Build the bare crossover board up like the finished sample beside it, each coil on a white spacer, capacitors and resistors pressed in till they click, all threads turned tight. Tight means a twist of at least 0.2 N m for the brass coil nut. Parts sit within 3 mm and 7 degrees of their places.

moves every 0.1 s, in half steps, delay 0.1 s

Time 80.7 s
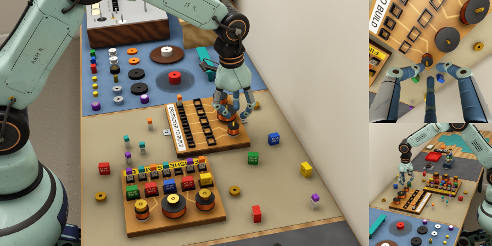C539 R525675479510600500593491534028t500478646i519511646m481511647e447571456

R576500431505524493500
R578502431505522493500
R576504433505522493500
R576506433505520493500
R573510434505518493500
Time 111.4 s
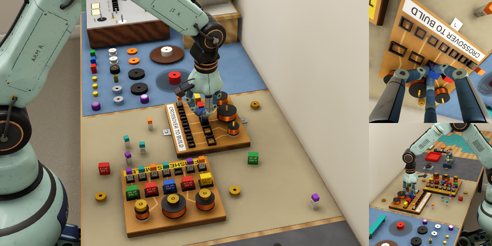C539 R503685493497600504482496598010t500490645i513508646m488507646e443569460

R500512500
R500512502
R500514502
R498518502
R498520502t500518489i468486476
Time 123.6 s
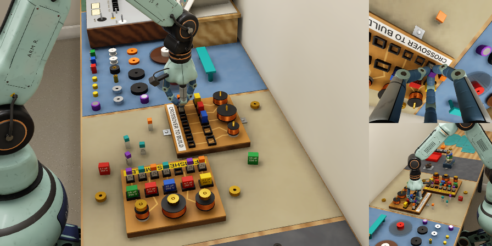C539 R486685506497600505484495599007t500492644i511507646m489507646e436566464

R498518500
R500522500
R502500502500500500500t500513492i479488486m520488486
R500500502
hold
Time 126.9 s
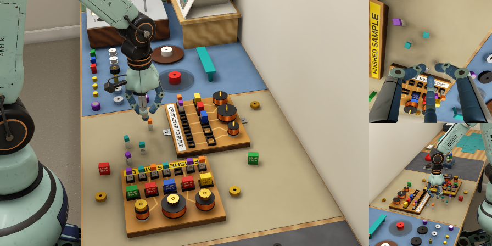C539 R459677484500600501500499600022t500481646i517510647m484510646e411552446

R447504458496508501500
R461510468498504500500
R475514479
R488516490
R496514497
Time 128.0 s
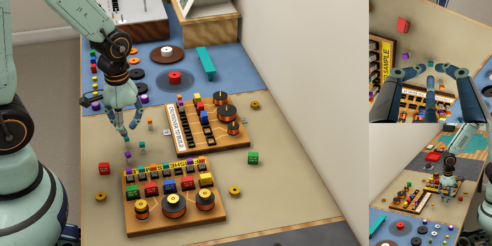C539 R450681476500600500504500600022t500481646i517510647m484510646e406551443

R500508498500468502500
R498508498500464502500
R498508498500462500500
R498510500500464500500
R500518500500474500500
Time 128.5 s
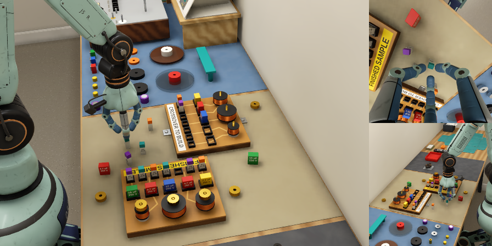C539 R449683476500600500474500597022t500481646i517510647m484510646e408551444

R500528498500486500500
R500524498
R500516500
R500508500
hold
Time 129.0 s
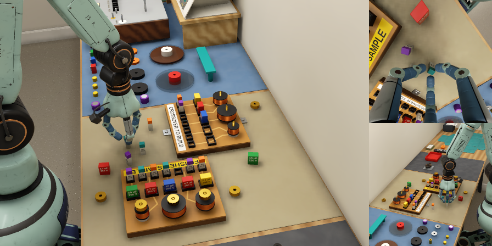C539 R450689476500600499462500593022t500481646i517510647m484510646e413553447

hold
hold
Rt500504500i496497500m504498500
hold
Rt500504500i496497500m504497500
Rt500504500i495498500m504497500
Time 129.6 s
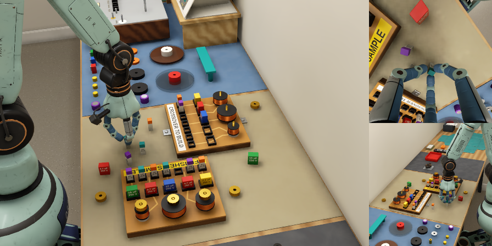C539 R449689476500600499463500593015t500484646i514508647m486508647e414553448

Rt500504500i497499500m500499500
Rt500504501i500501500
Rt500502499i495497497m505498497
Rt500507496i486492493m514493493
Rt500511493i482489489m519490489
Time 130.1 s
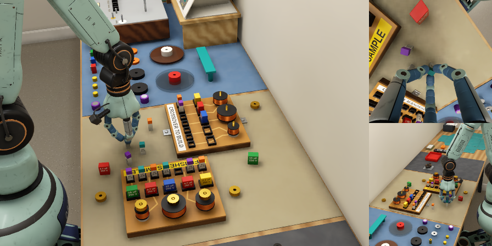C539 R449689476500600499463500593010t500488647i512507647m487507646e413553447

Ri482491490
R500496500i482492489
R500486500
R508474503t500511494i481492489m518492490
R521464510500502500500
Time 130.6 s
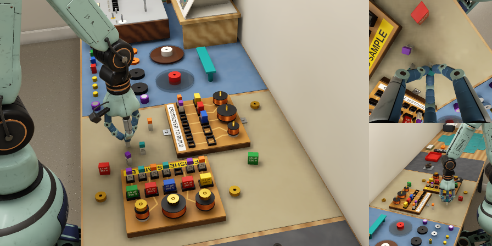C539 R450687476500600499463500593007t500489645i511505646m489505646e412552447

R541464518500506500500i481491488m519491489
R566470526500510500500i480491488
R583480534500514500500t500512493i480491487m520491488
R597490538500518500500
R597498538500518500500t500513493i478490486m521490487
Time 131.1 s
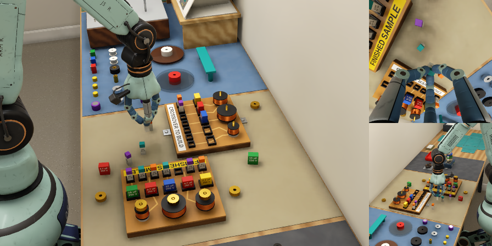C539 R466679482499600499471500596007t500490645i511505646m489505646e415553448

R587500536500516498500t500514492i477489485m523490486
R572500530500512498500
R557500523500506498500
R543500518500504498500
R528500511
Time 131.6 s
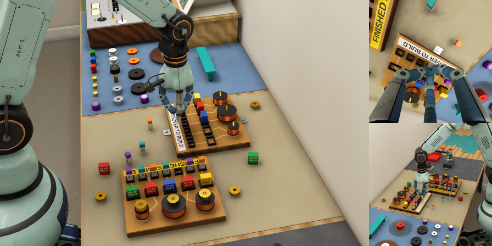C539 R486679491499600499482500598007t500490645i511505646m489505646e429560456

R515500505
hold
hold
hold
hold
hold
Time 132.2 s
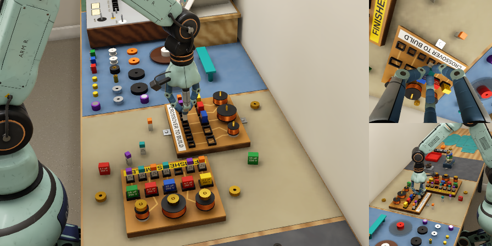C539 R489679492500600500482500598007t500490645i511505646m489505646e432561457

R500502500502500502500i476490485m523491486
R500506500505502505500
R502510500507502505500
R500512500
R500512500
R500510500
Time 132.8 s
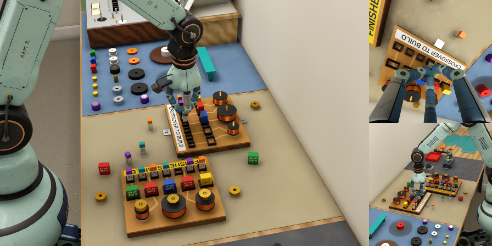C539 R489681492497600503483496599007t500490645i511505646m489506646e433562457

R500510500
R500512500
R500512500
R500512500
R500516500
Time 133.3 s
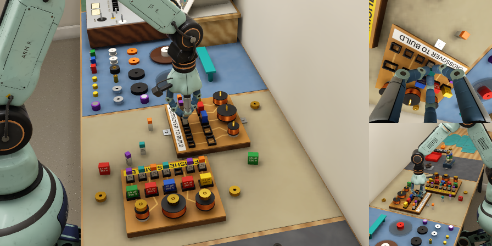C539 R489683492497600503483496599007t500491645i511506646m489506646e434563458

R500518500t500512493i476491484
R498520498
R500520500
R500524500t500513493i478488486m521488486
R500500500
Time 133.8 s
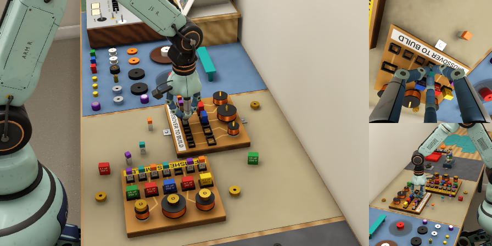C539 R489685492497600504483496599006t500491644i511506646m489506646e435564458

R500498502
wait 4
R500500500
hold
hold
hold
Rt500510495i483492490m517492490
Rt500503498i494497497m506497497
Rt500499500i501500500m499500500
Rt500497500i503501500m497501500
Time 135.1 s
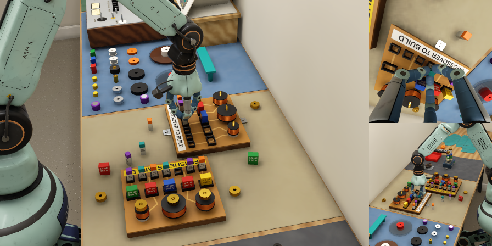C539 R489685492497600503483496599007t500490645i512505646m488505646e435564458

Rt500495500i504502500m496502500
Rt500493501i504504500m496504500
Rt500494501
Rt500496501
R500498500t500498501
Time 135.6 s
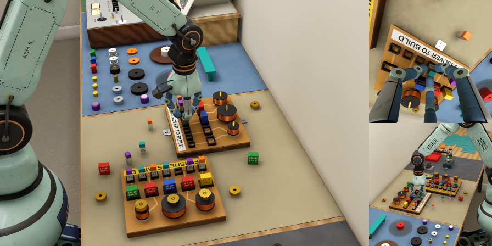C539 R489685492497600503483496599020t500483645i517508647m484509646e435564458

R500490500
R498480502
R491470502
R481464503
R453476503498498500500
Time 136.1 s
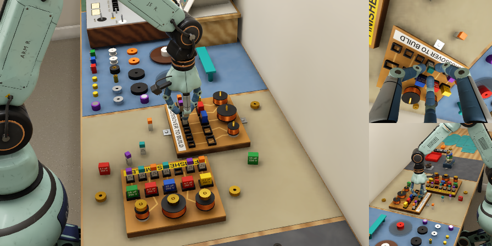C539 R488681492497600503483496599023t500481646i517509647m483510646e433562457

R424490506496498497500
R415498507496498497500
R424502504496498497500
R440508503496498499500
R455512504498498500500
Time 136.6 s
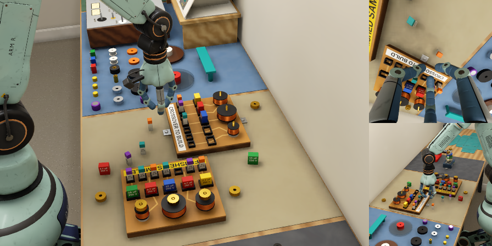C539 R470678493500600501482499598023t500481646i517509647m483510646e421556453

R475516502
R492516501
R500512500
R500504500
hold
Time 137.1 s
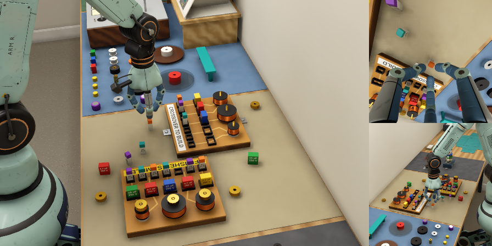C539 R464681494500600500481500598023t500481646i517509647m483510646e420556454

hold
hold
R500510500
R500520502
R500528502
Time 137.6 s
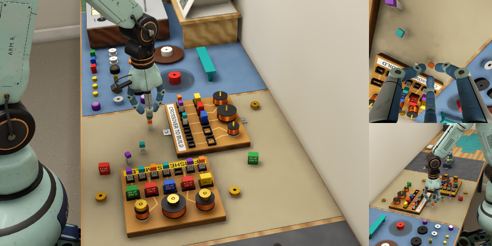C539 R464682494500600500481500598023t500481646i517509647m483510646e420556454

R500532500500498500500
R498526500
R500516500
R500508500
hold
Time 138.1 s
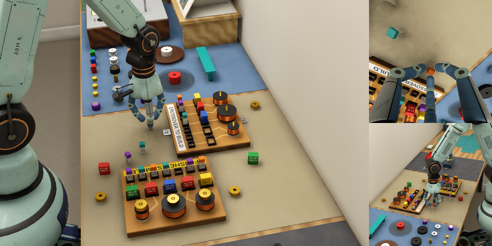C539 R464689494500600499480500598023t500481646i517509647m483510646e425558457

hold
Rt500505500i495498500m504498500
hold
Rt500505500i495498500m504498500
Rt500505500i495497500m504498500
Rt500505500i495497500m504498500
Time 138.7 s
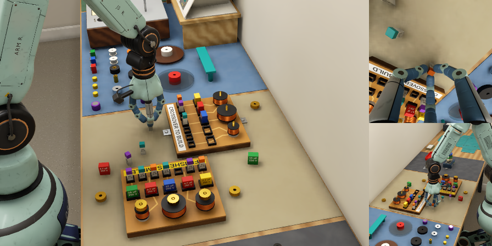C539 R464689494500600500480500598014t500486646i513508647m486508647e425558457

Rt500505500i500500499m500500499
Rt500503498i493496496m506497497
R500502500t500509494i485491490m515492491
Rt500514491i477487485m522488486
Rt500515491i477488485m522488485
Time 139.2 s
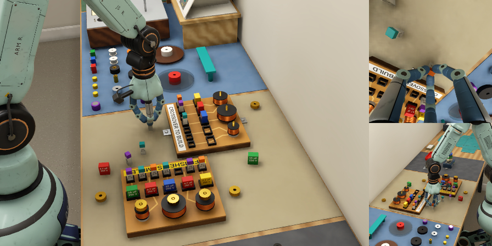C539 R464689494500600500480500598008t500490645i511505646m488506646e425558458

R500498500i478490485m522489486
R500490500
R500480500
R500466500i478490486
R502452498
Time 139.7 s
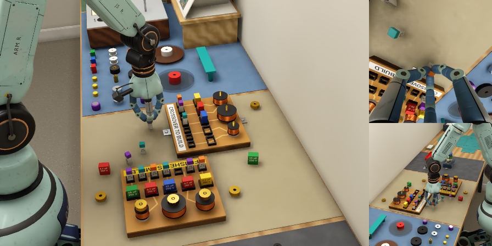C539 R464687494500600500480500598006t500491645i510505646m488506646e423557456

R521442494
R543442486500502500500
R567460478
R587480471500502500500
R587498469i477491485m522490486
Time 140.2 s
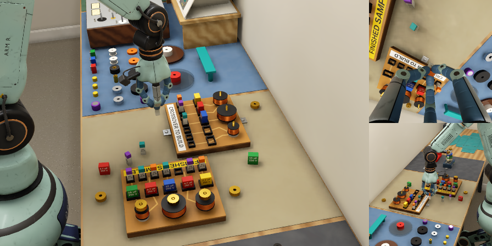C539 R472673491500600500481500598006t500491645i510505646m488506646e419555451

R574510473
R555522480
R533530488
R515528495500502498500
R504520499
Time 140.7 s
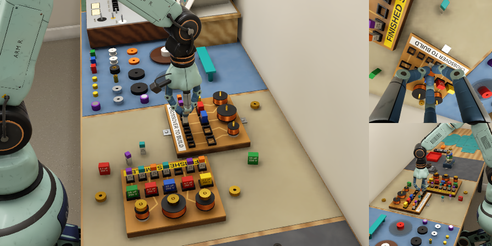C539 R490677484499600500481500598006t500491645i510505646m488506646e430560454

hold
R498504502m523491486
hold
R500500500
hold
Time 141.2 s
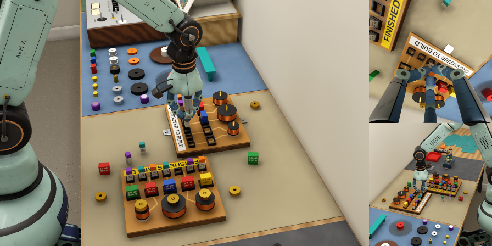C539 R490680484500600500482500598006t500491645i510505646m488506646e431561455

hold
Rt500513493i476492486
R498502498504500501500
R498502498508500501500
R498506498506500503500
R500510498
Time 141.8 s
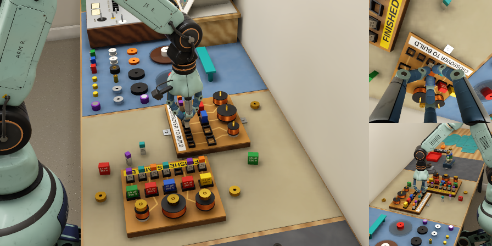C539 R490680484500600503482497598006t500492645i510506646m488506646e431561454

R500512500
R500510500t500512493i476491484m524491485
R500510500
R500510500
R500512500
